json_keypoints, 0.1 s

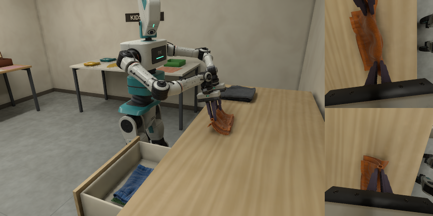R 536 -79 873, 24 1 -97, -97 -2 -24, 10. L 526 99 872, 23 1 -97, -97 -2 -23, 11. Base. Camera 829 -1324 1436, -42 83 -36, 90 44 -3
{"right": {"points": [507.0, -79.4, 989.6, 550.5, -78.3, 876.7, 521.2, -79.0, 869.5]}, "left": {"points": [497.9, 97.8, 988.2, 510.7, 98.6, 867.9, 541.0, 99.3, 875.2]}, "base": [0.0, 0.0, 0.000]}

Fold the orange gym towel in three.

{"right": {"points": [515.2, -79.4, 1008.8, 556.4, -78.8, 895.3, 529.6, -79.2, 888.9]}, "left": {"points": [504.7, 98.2, 1007.2, 519.1, 99.2, 887.2, 546.5, 99.9, 893.8]}, "base": [-0.2, 0.0, 0.000]}
